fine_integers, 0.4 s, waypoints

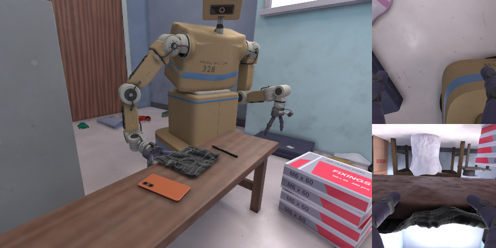R 379 -422 277, 96 27 -10, -27 96 0, 94, tips 0 -56 146, 0 55 146. L 341 280 272, -6 0 -100, 0 -100 0, 126, tips 0 75 146, 0 -74 147. Camera 980 -738 646, -81 51 -29, 53 85 1
37930,-42225,27696,-2305,16634,2061,9380,0,-5568,14592,0,5472,14638,34135,27971,27212,-31402,0,894,12610,0,7456,14602,0,-7408,14653

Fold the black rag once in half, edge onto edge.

38152,-42234,30470,-2313,16777,2025,9431,0,-5586,14556,0,5518,14624,34159,27945,27200,-31402,3,899,12610,0,7456,14602,0,-7408,14653
